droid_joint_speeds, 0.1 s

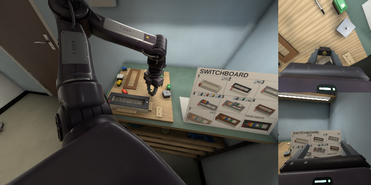R joints 14 26 19 143 -67 -29 -109, 497 -158 1145, 87 49 -7, 50 -86 11, 110. L joints -28 128 24 116 -66 24 -42, 428 329 939, 1 0 -100, 0 -100 0, 43. Torso joints 655. Base. Head 50 47. Camera 106 62 1365, 43 53 -73, 77 -64 0

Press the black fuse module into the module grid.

[0.01, 0.00, -0.02, -0.01, 0.00, -0.01, 0.00, 0.00, 1.02, -0.35, -0.31, 0.40, -0.44, 0.00, -0.58, 0.69, -0.001, 0.000, 0.000, 0.00, 0.00, 0.00]
